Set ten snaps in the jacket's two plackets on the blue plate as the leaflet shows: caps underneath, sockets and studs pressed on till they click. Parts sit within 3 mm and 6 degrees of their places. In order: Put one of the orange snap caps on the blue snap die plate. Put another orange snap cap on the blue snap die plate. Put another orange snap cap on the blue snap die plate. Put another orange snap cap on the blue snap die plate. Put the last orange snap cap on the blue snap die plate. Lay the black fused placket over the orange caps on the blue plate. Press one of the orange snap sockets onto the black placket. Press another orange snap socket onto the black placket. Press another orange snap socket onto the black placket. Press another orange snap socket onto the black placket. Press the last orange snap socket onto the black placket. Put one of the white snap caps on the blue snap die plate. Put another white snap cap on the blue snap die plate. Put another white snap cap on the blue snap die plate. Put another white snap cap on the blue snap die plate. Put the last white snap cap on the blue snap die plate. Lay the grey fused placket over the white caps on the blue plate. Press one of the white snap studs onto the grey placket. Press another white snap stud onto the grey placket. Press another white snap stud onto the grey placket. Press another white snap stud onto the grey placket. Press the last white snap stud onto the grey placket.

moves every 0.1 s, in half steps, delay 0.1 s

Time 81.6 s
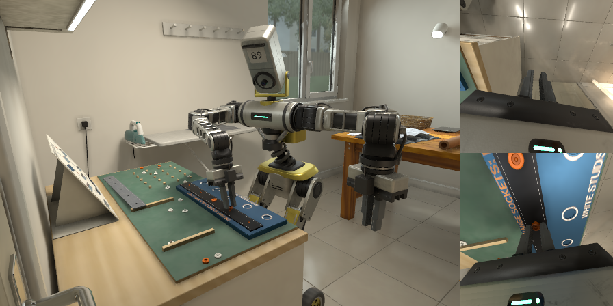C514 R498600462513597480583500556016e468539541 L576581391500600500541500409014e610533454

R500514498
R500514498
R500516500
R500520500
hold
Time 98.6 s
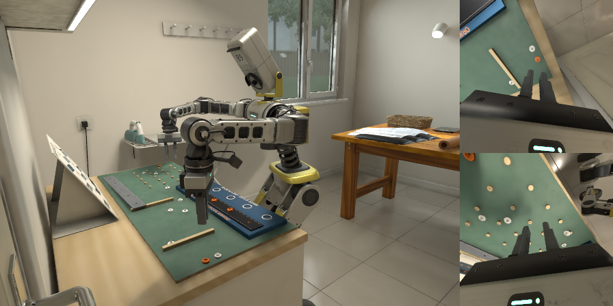C514 R425591589501599487600500507027e462533655 L482581405500600500490500401014e543533442

R440502589e516496527
R440502589e510498519
R442504589
R444510586
R454530570
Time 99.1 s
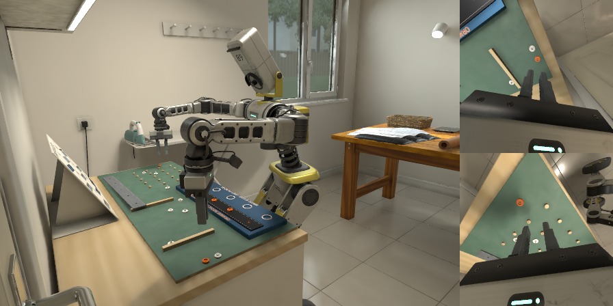C514 R409591613501599487600500507027e466533662 L482581405500600500490500401014e543533442

R466546549
R480546528
R491534511
R498518502
R500506500500502500500
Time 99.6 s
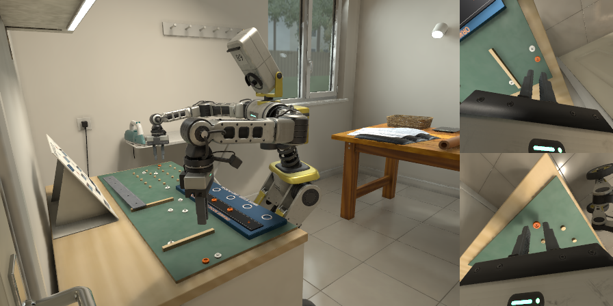C514 R402601622501599487600500507027e466538662 L482581405500600500490500401014e543533442

hold
hold
hold
R499508488
R500514476
R500520480
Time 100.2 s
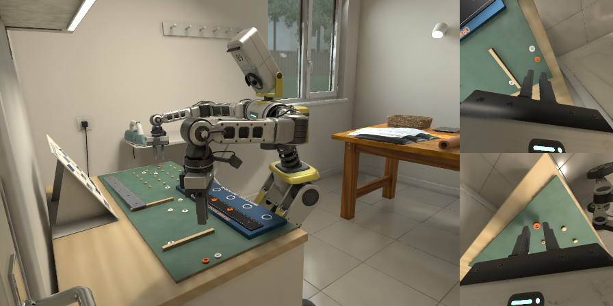C514 R402602621501599487600500506027e465539661 L482581405500600500490500401014e543533442

R501520494
R500522500
R500520500
R500514500
hold
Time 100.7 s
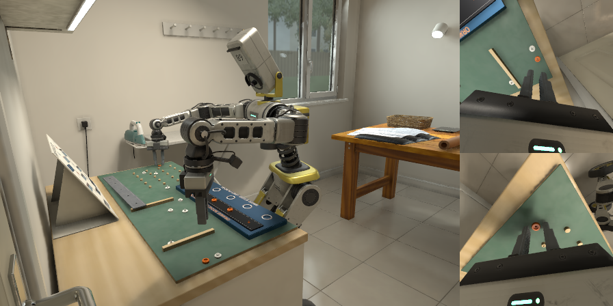C514 R402607619501599487600500506027e464541659 L482581405500600500490500401014e543533442

hold
R500498500500500500473
hold
R500500500
hold
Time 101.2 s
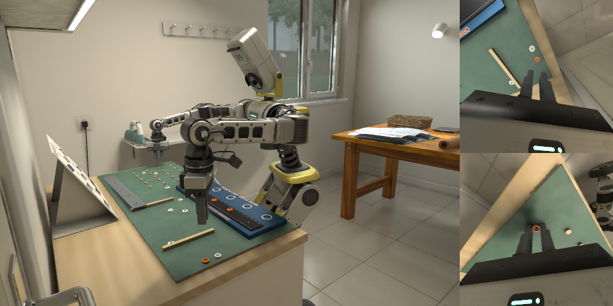C514 R402608619501599487600500506017e464541660 L482581405500600500490500401014e543533442

hold
hold
R500478500
R502454496
R512434477
R526434456
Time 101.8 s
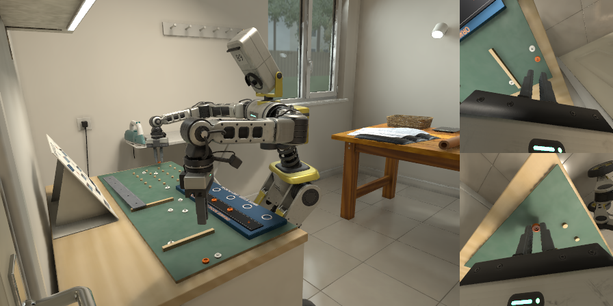C514 R403601618501599487600500506017e465539660 L482581405500600500490500401014e543533442

R538454433
R547480418e491482485
R550494412
R552498410
R552502412500500500500
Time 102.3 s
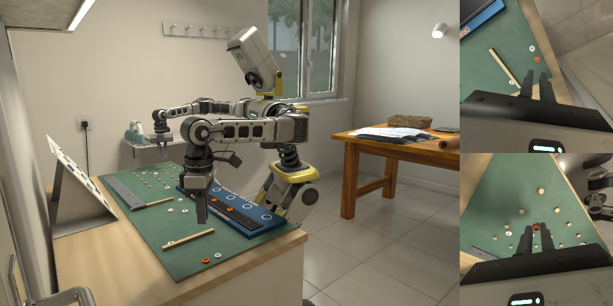C514 R414593598501599488600500506016e464534658 L482581405500600500490500401014e543533442

R552500412
R550500410
R550500410e482494450
R552500410e483492444
R552498412e485492442
